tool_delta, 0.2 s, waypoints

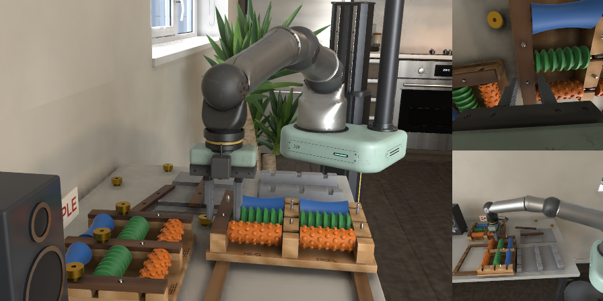R 1 335 835, 1 100 1, 99 -1 -13, 36. Base. Camera 409, 0 26 97, 100 -2 0

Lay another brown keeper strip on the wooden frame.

R510499470 B500500500
